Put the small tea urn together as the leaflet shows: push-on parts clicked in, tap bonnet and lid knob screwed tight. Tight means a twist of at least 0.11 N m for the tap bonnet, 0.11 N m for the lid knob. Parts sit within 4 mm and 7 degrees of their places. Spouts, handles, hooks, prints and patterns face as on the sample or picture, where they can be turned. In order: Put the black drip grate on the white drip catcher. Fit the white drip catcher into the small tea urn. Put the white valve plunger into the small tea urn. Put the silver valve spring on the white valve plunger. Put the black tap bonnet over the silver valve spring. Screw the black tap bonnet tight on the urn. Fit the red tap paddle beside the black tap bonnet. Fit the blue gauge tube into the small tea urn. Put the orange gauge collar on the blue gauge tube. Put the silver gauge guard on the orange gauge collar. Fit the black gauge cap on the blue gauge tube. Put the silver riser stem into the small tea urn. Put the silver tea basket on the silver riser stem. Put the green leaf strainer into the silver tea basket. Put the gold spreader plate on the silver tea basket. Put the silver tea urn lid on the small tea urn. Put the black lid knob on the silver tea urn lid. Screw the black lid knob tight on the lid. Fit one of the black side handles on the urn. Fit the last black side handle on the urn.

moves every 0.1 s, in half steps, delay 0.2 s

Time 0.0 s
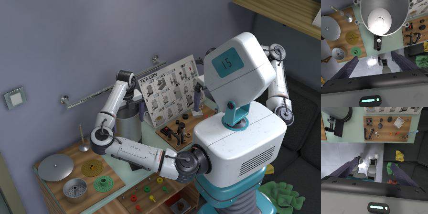C541 R561760557500600500584500554128e632704580 L469773534500600500584500554128e453723463

hold
B500500504
B500500516
B500500531
L498500498 B500500545
R498500498 L498500498 B500500557
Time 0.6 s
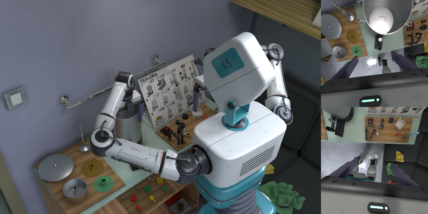C541 R559760556500600500582500557128e630704581 L467773531500600500582500557128e453723460

R498500500 L498500498 B500500565
R498500500 B500500570
L500500498 B500500570
B500500567
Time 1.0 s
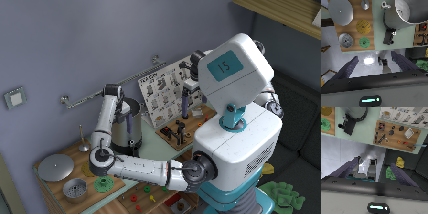C541 R543760550500600500571500571128e610704587 L457773508500600500571500571128e455723439

B500500561
B500500551
B500500538
L500500502 B500500523
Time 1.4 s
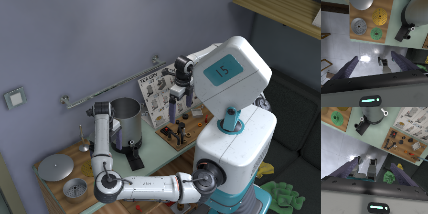C541 R527760540500600500555500583128e585704590 L451773482500600500555500583128e464723413

B500500509
R502500502 L502500504
hold
hold
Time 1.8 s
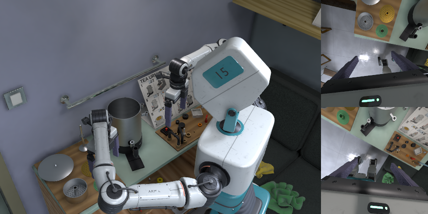C541 R523760537500600500550500587128e575704590 L450773474500600500550500587128e469723403

hold
R504506515500502500495
R508512535500504500481
R517524562500508500500
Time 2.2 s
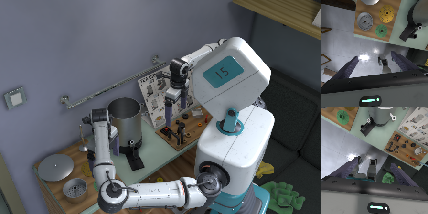C541 R523760537500600500550500586128e575704590 L451773475500600500550500586128e468723404

R522534587500510500472
R524538602500512500500e574540535
R526540608500514500484e577538527
R528540608502514500500
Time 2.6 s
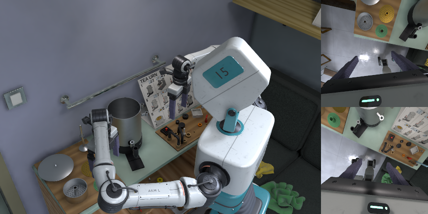C541 R527766553500600500556501583094e585711596 L451773475500600500550500586128e468723404

R528540608502514498485
R528540608502514498500
R526540608502514500484
R525540610502514500500
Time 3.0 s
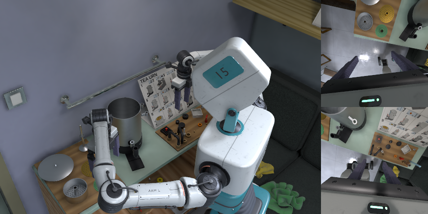C541 R533775576500600499564500577063e601720601 L451773475500600500550500586128e468723404

R528540608502514500486e544518499
R526538604502512500500
R523534595502512500495
R516526570
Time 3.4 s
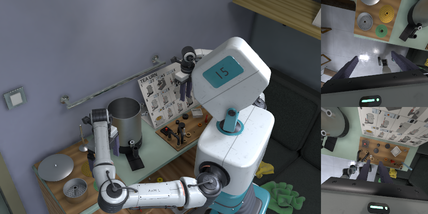C541 R539784600500600500572500569033e612726602 L451773475500600500550500586128e468723404

R509516545502506500500
R504506521
hold
hold
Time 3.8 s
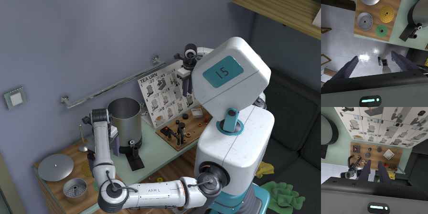C541 R542789614500600500576500565028e616729601 L451773475500600500550500586128e468723404

hold
hold
hold
hold
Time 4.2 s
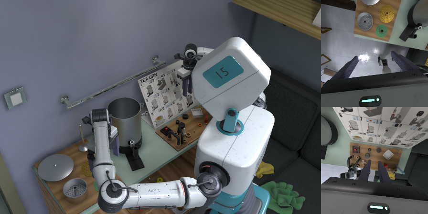C541 R542789614500600500576500565028e616729601 L451773475500600500550500586128e468723404

R494496497500518500500
R487498492500536500500
R469512476500554500500
R448530460500566500500
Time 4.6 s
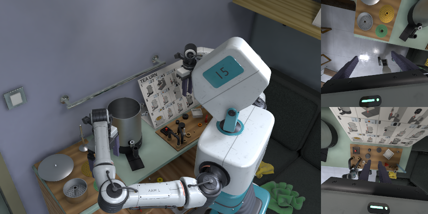C541 R541788614500600500582500558028e615729601 L451773475500600500550500586128e468723404

R435546450500564500500
R431556450500560500500e439498501
R435566452500568502500
R439574457500578502500
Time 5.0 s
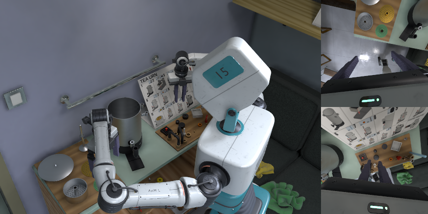C541 R530796605501600500599499516028e606729602 L451773475500600500550500586128e468723404

R450586462500582502500
R461594469500584502500
R474594481500578502500
R487588490500566502500
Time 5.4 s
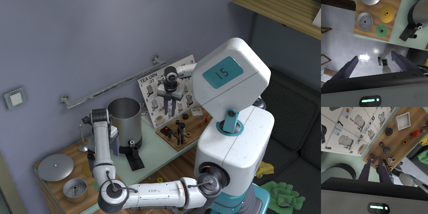C541 R517813596501600500591499459028e592732602 L451773475500600500550500586128e468723404

R495566495500544502500
R498542500500522502500
R500518500
hold
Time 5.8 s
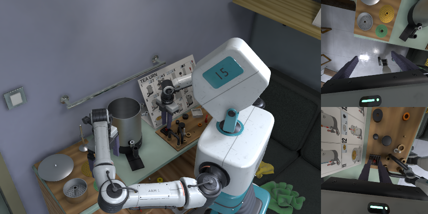C541 R515830594500600500566500425028e586739601 L451773475500600500550500586128e468723404

R500500500
hold
hold
hold
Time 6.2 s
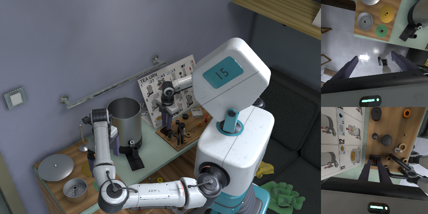C541 R515832593500600500565500424028e586740601 L451773475500600500550500586128e468723404

hold
R502512500
R502524500
R502526500500500498500e490506497
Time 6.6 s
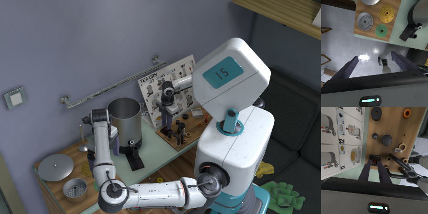C541 R515832593500600500565500424028e586740601 L451773475500600500550500586128e468723404

R502520502e490500497
R500512500
R500506500
hold
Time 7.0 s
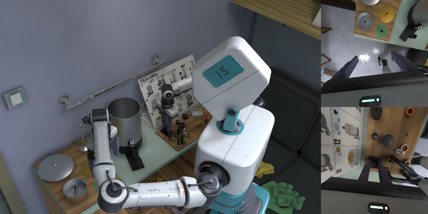C541 R515837594501600500565499424028e584741600 L451773475500600500550500586128e468723404

R500500500500500500472
hold
hold
hold
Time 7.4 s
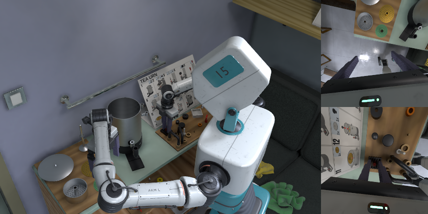C541 R515837594501600500565499424028e584741600 L451773475500600500550500586128e468723404

hold
hold
hold
hold
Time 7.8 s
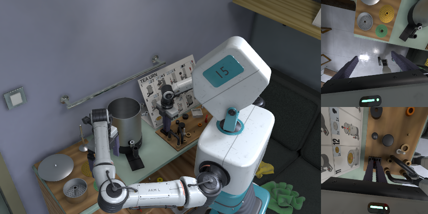C541 R515837594501600500565499424011e584741600 L451773475500600500550500586128e468723404

R500482500502498500500
R504464502502492500500
R520442518502474500500
R542432535504454500500
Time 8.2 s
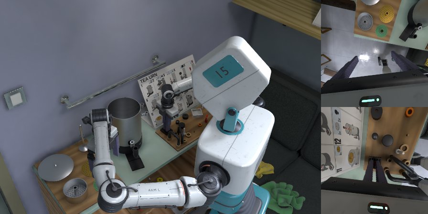C541 R515834594500600501566500425011e584741600 L451773475500600500550500586128e468723404

R566442556504448500500
R586462571504452500500
R596482578502460500500
R595494580502466500500
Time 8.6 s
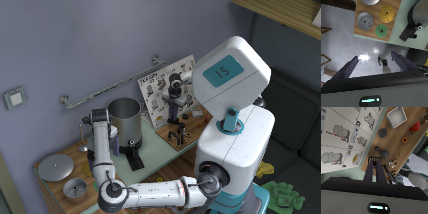C541 R526822603499600504587503450011e597735602 L451773475500600500550500586128e468723404

R595504580502468498500
R596510578504466500500
R588522571504458500500
R575530561504454502500
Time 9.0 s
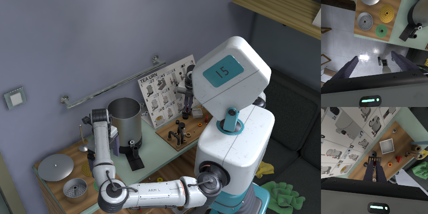C541 R547821620497600505597504475011e618736601 L451773475500600500550500586128e468723404

R546534538504462502500
R518532516504474500500
R504518504502486498500
hold
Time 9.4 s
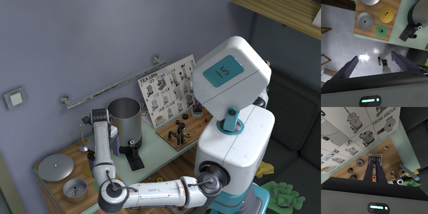C541 R561827631493600505600507504011e630738598 L451773475500600500550500586128e468723404

hold
hold
hold
hold
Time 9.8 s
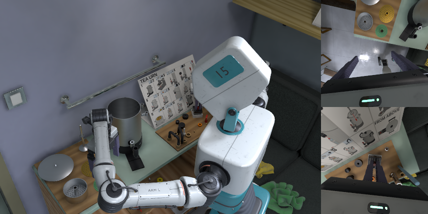C541 R561829632494600506600506508011e630738598 L451773475500600500550500586128e468723404

R500500500
hold
hold
R498508502
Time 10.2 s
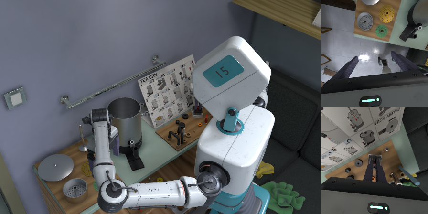C541 R561829631494600506600506508011e630738598 L451773475500600500550500586128e468723404

R498516502500498500500
R498516500
R500510500
R502504500
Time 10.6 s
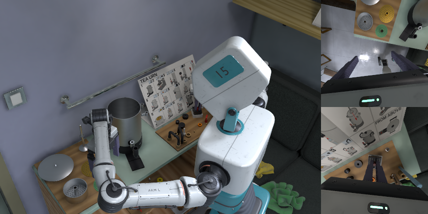C541 R561831632494600506599506509011e629738598 L451773475500600500550500586128e468723404

R504502496
R502504496
R500508498
R500512500
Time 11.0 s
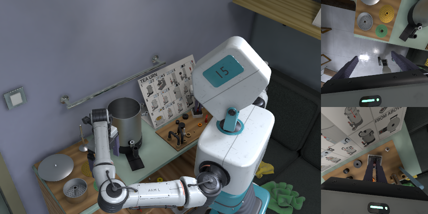C541 R561832631494600506599506509011e629738598 L451773475500600500550500586128e468723404

R500512500
R500508500
hold
hold
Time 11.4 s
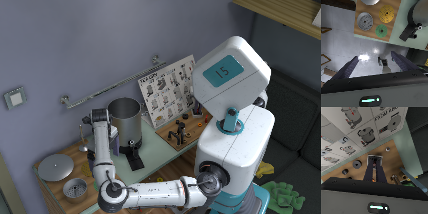C541 R561834631494600506599506509011e628739599 L451773475500600500550500586128e468723404

hold
R500502500
R500504502498500498500
R500506502496500498500
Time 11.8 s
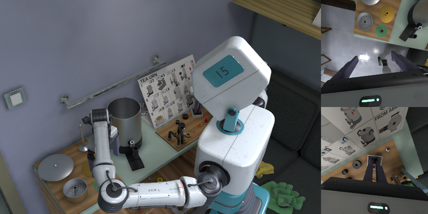C541 R561835631494600506599506509011e628739599 L451773475500600500550500586128e468723404

R498506500496500498500
R498504500496500496500
R500506500496500496512
hold
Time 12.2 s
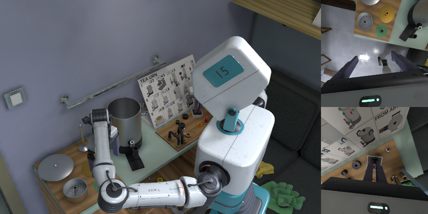C541 R561836631496600503600504509011e626739599 L451773475500600500550500586128e468723404

hold
hold
hold
hold
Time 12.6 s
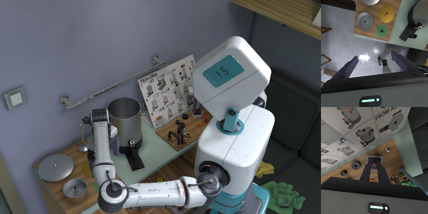C541 R561836632498600502600502508023e625739600 L451773475500600500550500586128e468723404

R500488500500498498500
R500476500498496498540
R500472500496494498540
R500476500496496496540
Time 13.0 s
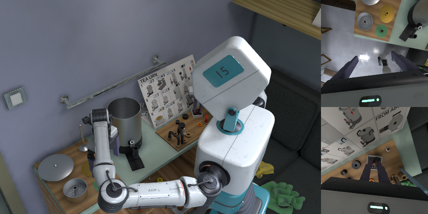C541 R561835631498600502600502510023e625739600 L451773475500600500550500586128e468723404

R498486500498498498540
R498494500500498500524
hold
hold
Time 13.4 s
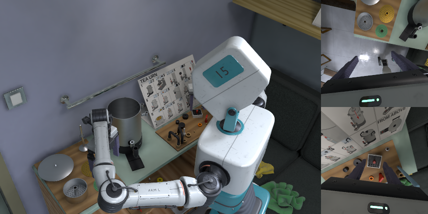C541 R561830631500600500599500512074e624738600 L451773475500600500550500586128e468723404

hold
hold
hold
R500510500500502500500
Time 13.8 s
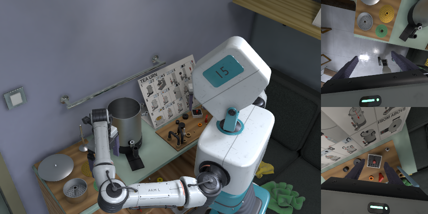C541 R561830631500600500599500513074e625738600 L451773475500600500550500586128e468723404

R500520498
R500532498e485500504 Le500502500
R500538500
R500530502
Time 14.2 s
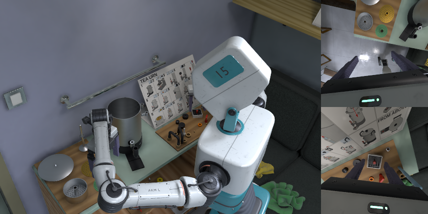C541 R561833631500600500599500512074e624739600 L451773475500600500550500586128e468723404

R500520500
R500508500
hold
R500500500500500498472
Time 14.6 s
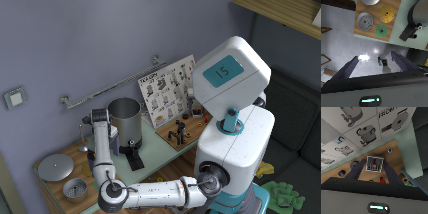C541 R561839631500600500599500512074e621739601 L451773475500600500550500586128e468723404

R500500500
hold
hold
hold
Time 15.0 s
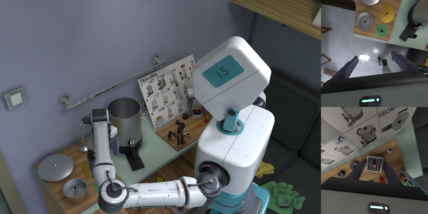C541 R561839631501600500599499512058e621739601 L451773475500600500550500586128e468723404

hold
hold
hold
R500484500
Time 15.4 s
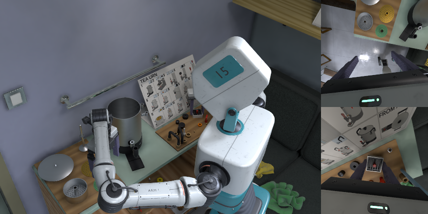C541 R561839631501600500599499512057e621739601 L451773475500600500550500586128e468723404

R497466494500498500500
R484448468500492502500
R469438438500486500500
R457438416500486500500
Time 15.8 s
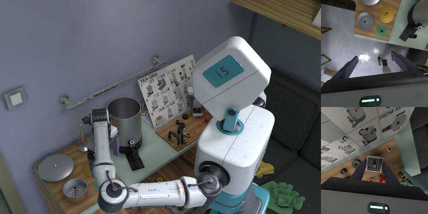C541 R560834630500600500599500513057e622739600 L451773475500600500550500586128e468723404

R453446404498488500500
R450454397498490500500
R448458395498490500500e463484508 Le500502500
R448462395498490500500
